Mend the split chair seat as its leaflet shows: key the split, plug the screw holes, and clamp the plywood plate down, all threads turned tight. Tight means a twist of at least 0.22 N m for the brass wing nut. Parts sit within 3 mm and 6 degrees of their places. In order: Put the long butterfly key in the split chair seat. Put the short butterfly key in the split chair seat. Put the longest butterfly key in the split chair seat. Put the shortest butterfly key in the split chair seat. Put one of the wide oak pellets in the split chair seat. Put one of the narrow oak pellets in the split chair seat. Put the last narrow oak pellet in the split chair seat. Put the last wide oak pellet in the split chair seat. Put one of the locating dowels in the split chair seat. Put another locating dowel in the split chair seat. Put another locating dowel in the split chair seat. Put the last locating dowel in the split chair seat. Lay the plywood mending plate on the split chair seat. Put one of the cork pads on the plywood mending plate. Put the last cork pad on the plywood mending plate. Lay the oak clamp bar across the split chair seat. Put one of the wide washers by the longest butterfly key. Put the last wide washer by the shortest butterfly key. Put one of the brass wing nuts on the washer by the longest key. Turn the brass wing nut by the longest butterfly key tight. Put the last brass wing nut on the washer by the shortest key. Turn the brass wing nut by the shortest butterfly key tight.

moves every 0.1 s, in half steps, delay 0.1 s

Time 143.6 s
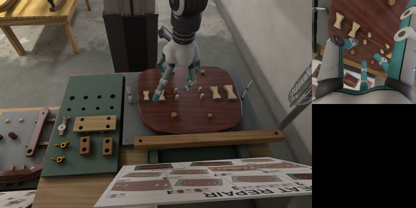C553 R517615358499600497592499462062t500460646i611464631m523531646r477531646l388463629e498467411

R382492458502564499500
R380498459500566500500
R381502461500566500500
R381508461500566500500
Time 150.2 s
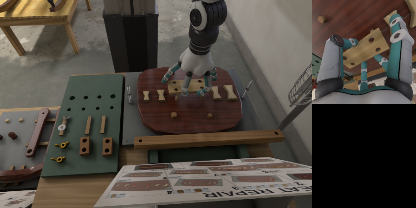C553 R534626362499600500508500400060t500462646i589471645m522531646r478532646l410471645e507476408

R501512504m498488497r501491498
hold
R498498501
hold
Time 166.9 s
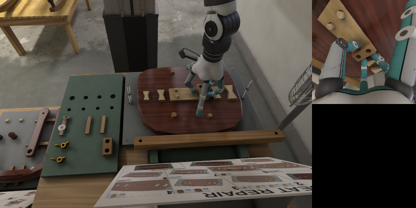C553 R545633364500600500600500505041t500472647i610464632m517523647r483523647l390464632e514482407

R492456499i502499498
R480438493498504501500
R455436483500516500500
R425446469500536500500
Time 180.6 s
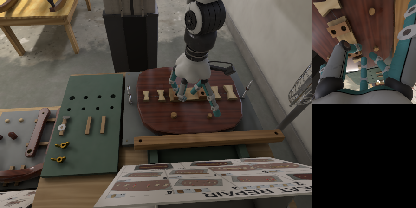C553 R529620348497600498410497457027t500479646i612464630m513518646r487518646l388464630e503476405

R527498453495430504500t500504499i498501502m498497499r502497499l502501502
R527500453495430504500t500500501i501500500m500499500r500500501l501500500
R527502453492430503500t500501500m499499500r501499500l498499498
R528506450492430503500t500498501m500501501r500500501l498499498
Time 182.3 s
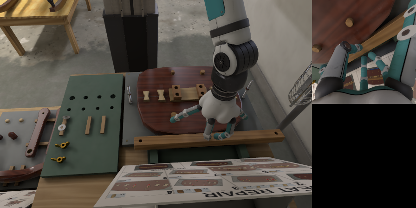C553 R545630321501599487505486401024t500480646i613464629m511516647r488516647l387463629e509498396

R495510506
R496508505
R497506502
R497504500
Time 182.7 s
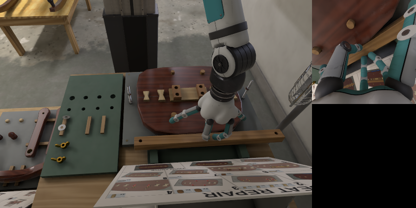C553 R544633322500599486505486401024t500480646i613464629m511516647r488516647l387463629e510499395

R497506500
R498508497500498500500
R498504494
R498502494r500501500
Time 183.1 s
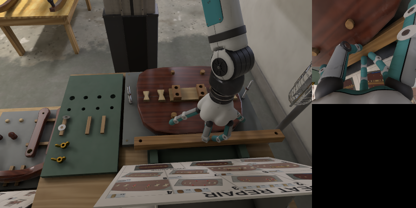C553 R544634321500599486506486401023t500480646i613464629m511516646r488515646l387463629e510501395

R497502500
R498502507m501502501
R498502504r500503501
R498500497497500500500
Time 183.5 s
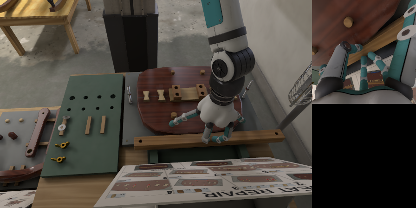C553 R544634320501599486506486401022t500480646i613464629m511515646r488515646l387463629e510501395

R497500492493500500500
R498500491487500500500m501503501
R500500493482500499500r499502501
R498502494480500497500m500501501r499500500
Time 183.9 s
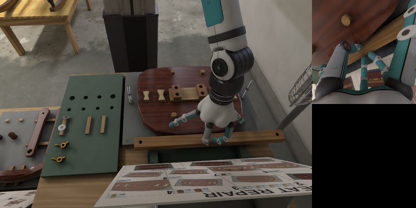C553 R544634319501598481506481402024t500479647i613464629m512516646r489517647l387463629e510501395

R498500491487500500500r500499500
R500500490t500501500
R499500488m500499500
R497498490t500502500
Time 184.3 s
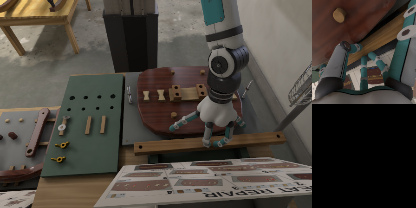C553 R544635316501596472506472404025t500479647i613464629m511517647r488517647l387463629e511500396

R498500494499500498500
hold
Rt500502499
Rt500503499
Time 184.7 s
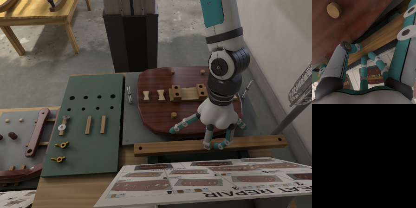C553 R545635315502596471506471404024t500479647i613464629m511516647r488516647l387463629e510501395

R498498501t500502499m502500500r499501500
R497496502t500498499m504504500r497504500
R497492502503500500500t500493498m507507499r495507500
R496484495516500501500t500488498m507509499r494508500
R499478488530500503500t500491500m504506500
R499486486537500503500
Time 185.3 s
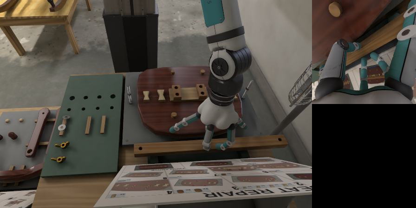C553 R544633314501597476506476403039t500473645i613464629m517522646r484522647l387463629e510501395

R502498489536500501500t500499501
R499502496523500501500
hold
hold
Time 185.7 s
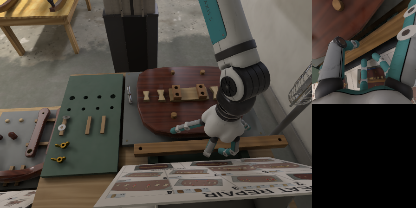C553 R545633312499600499506499400047t500468646i613464629m519525646r482525647l387463629e508514391

hold
hold
hold
R497504502
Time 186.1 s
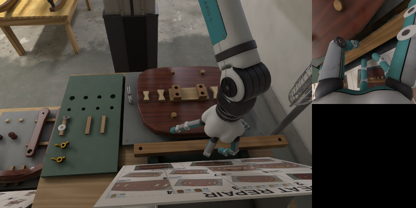C553 R545632312499600499506500400047t500468646i613464629m519525646r482525647l387463629e508514391

R495512504500502497500
R495516504
R497516502
R497512502
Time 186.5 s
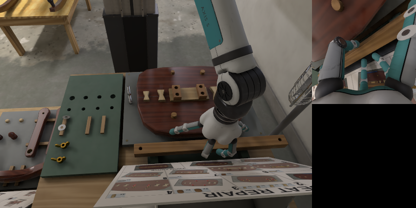C553 R544636313500600500505500400047t500468646i613464629m519525646r482525647l387463629e508516390

R498508504
hold
R497500502
R497498502
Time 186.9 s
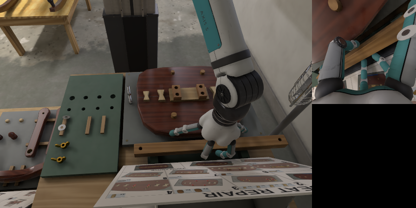C553 R544637313500600500505500400047t500468646i613464629m519525646r482525647l387463629e508517390

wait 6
Rt500503500m498498500r502497500
Rt500504500m497497500r503496500
Rt500504500m497497500r503496500
Rt500504500m497496500r503496500
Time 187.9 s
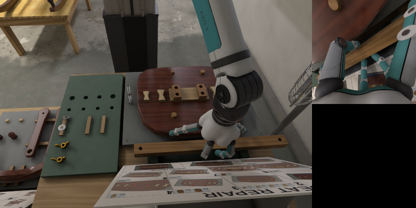C553 R544637313500600500505500400042t500471646i613464629m517524646r483523647l387463629e508517390

Rt500504500m498496500r500500499
R498498504t500504500m497496500r500500499
Rt500505498m497496498r504494498l501500501
Rt500516491i496501503m491487492r511484492l504501504
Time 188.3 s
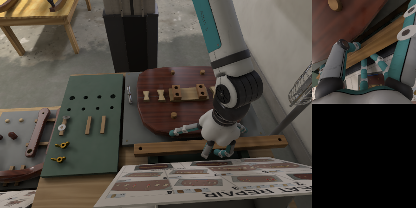C553 R544637313500600500505500400036t500475647i613464629m515521647r484523647l387463629e508517390

Rt500526483i494502505m486479485r516477485l506502505
Rt500528481i494502505m485477484r515476484l506502505
Rt500528481i494502505m487478485r512476485l506502505
Rt500528482i494502505m489478486r510476486l506502505
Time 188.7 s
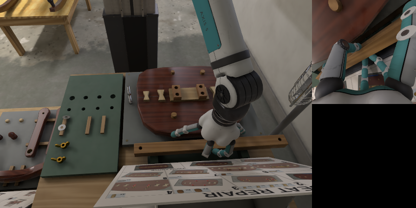C553 R544638313500600500505500400030t500476645i607466634m511520645r490520645l393465634e508517390

Ri494502504m490477486l506502504
Ri494502504l506502504
R498486501i493502504r509476486l506502504
R498470501i493502504m491477486l507502504
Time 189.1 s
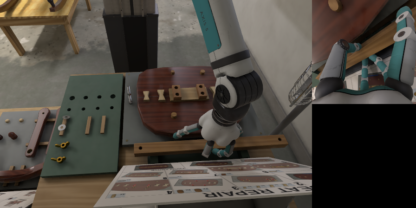C553 R544638313500600500505500400030t500476645i599468640m511520645r490520645l401468640e508517390

R498444504i493502504m491476486r509475486l506502504
R496418511i493502503m492476486r508475486l505502503
R493404525
R489402543502500499500
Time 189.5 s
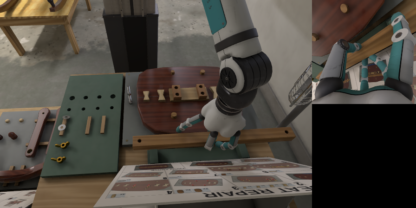C553 R544625314501600499505499400030t500476645i590471644m511519645r489520646l407470644e507508392

R483416565
R479434585503500500500m493476486r507474486l501500500
R476458602503498500500
R474478616
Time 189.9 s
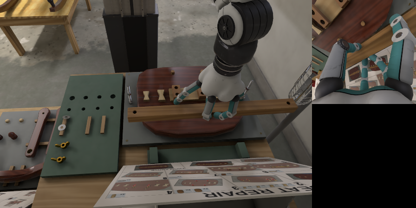C553 R540609329501600500505500400030t500476645i589471645m511519645r489519646l409471645e505485400

R472494620m494476486r506475485l502501501
R473504612503500498500
R476514592
R482522573503500500500t500529481m495476487r505475486l501500500
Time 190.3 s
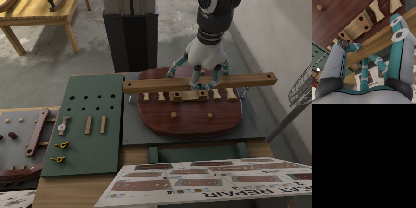C553 R535609354502600501506501400029t500476646i589471645m511519645r489519645l411471645e502470411

R488524551
R493522528
R496516511
R496506505m496476487r504475487
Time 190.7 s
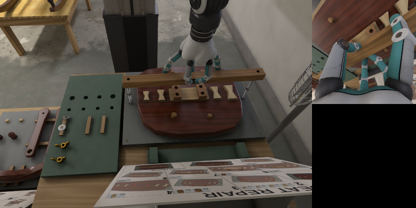C553 R533615363501600502506502400029t500476646i589471645m511519645r489519645l411471645e503468413

hold
hold
hold
R498496501496500501500m497476487r503475487
R497498502488500501500
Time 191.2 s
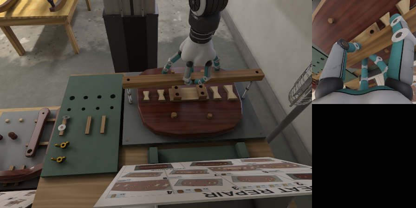C553 R533615363501600502506502400029t500475646i589471645m511519645r489519645l411471645e503469412

R498500504487500500500
R498504504t500530480m498476488r502475487
R498508501
R498510501
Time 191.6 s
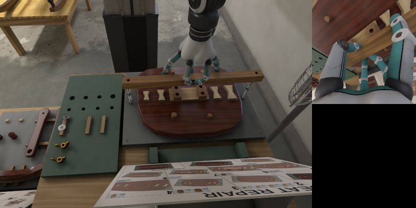C553 R533616363501600495506495400029t500475646i589471645m512519645r489519645l411471645e504468414

R498496501m499476488r501475488
hold
hold
hold
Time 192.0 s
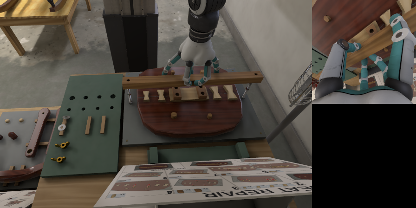C553 R533617363501600495506495400029t500475646i589471645m512518645r488518645l411471645e504468413

hold
Rm500476488r500475488
hold
R498494504
R498488504500502500500m501476489r499475489
R498488501
hold
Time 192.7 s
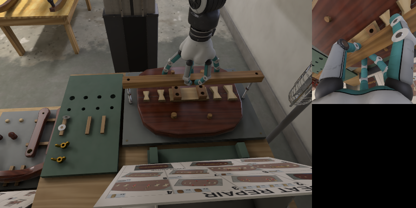C553 R533616363501600495505495400030t500475646i589471645m512518645r488518646l411471645e504468414

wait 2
Rm502475488r498475488
R497496502503500500500
R497496500508500504500
R499498498511500504500m503475489r497475489
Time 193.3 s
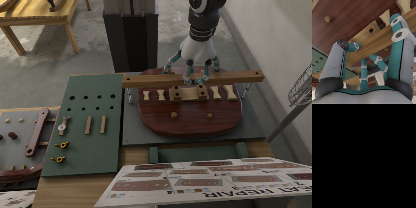C553 R533616363501600496505496400030t500475646i589471645m512518645r488518646l411471645e504468414

R499502498508500501500
R497506502
R495508504
R497508502
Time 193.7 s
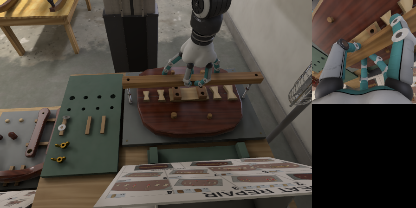C553 R533617362499600502506502400030t500475646i589471645m512518645r488518646l411471645e504470412

R497496502
Rt500531479m504476489r496475489
hold
hold
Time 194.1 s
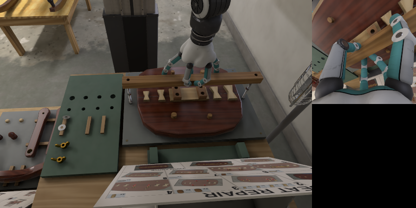C553 R533617362499600502506502400030t500475646i589471645m512518645r488518646l411471645e504470412

Rm505475489r496475489
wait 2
R498500501
R498502501
R498504501m506475490r495475490
hold
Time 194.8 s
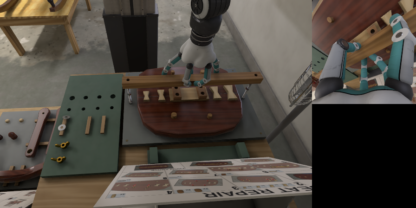C553 R533617362499600502505502400030t500475646i589471645m512518645r488518646l411471645e504470411

R500502503
R500500503
R498498501
Rm507475489r494475489
R498496501
R497496502
R495496504
R496494505
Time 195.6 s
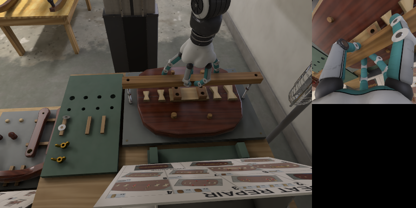C553 R533617362499600502505502400030t500474646i589471645m512518645r487518646l411471645e504470411

R499496506
R500500503
R497502502
R497504502
R497504500t500532478m508476490r493476490
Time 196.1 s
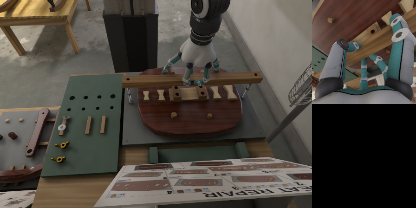C553 R533617363499600502505502400030t500474646i589471645m512517645r487517646l411471645e504470412

R497502500
R498500501
hold
R500498500
R502496499
R502496499
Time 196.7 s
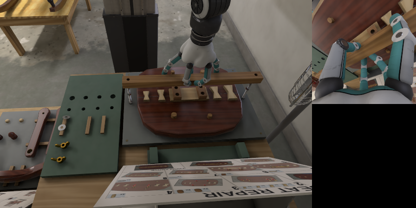C553 R533617362499600502505502400030t500474646i589470644m513517645r487517646l411471645e504470412

R499496498
R497494500
R496496501
R497500502
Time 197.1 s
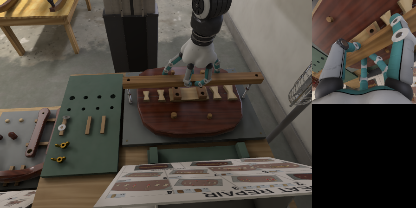C553 R533617362499600502505502400030t500474646i589470644m513517645r487517646l411471645e504470411

R497502502
R497504502
hold
R498502504
R495500504
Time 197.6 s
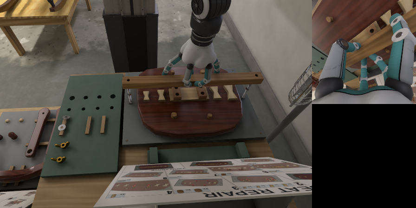C553 R533617362499600502505502400030t500474646i589470644m513517645r487517646l411471645e504470411

R494500502
R494498502
R492496506
R494496505
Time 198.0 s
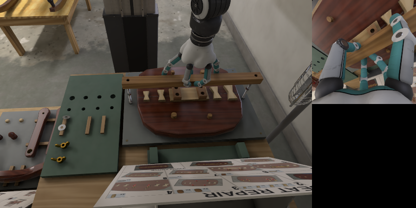C553 R532617362499600502505502400030t500474646i589470644m513517645r487517646l411471645e504470411

R499498498
R500502497
R500504500
R498502501
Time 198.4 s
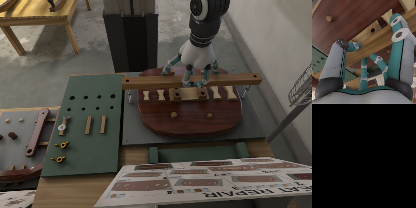C553 R532618362499600502506502400030t500474646i589470644m513517645r487517646l411471645e504471411

R498502501
R498502501
R498504501500498500500
R498502501
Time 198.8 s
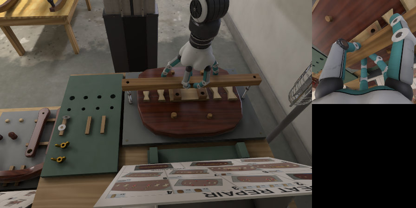C553 R532619362499600502506502400030t500474646i589470644m513517645r487517646l411471645e505471410

R497502502
R497502502
R497504502
R498502501
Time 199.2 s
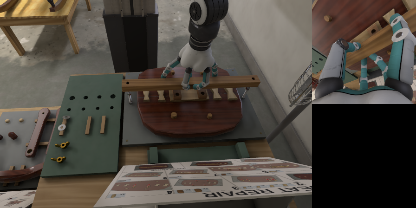C553 R532620362499600502506502400030t500474646i589471644m513517645r487517646l411471645e505472410

R500502503
R500502503
R497502502
R497504502500502500500
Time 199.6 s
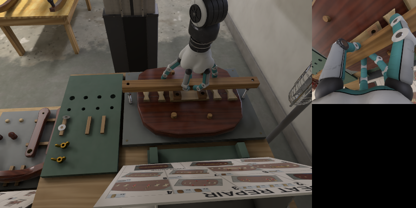C553 R532622362499600502506502400030t500474646i589471644m513517645r487517646l411471645e505473409

R497504502
R498502501
R498502501498500501500
R498502504
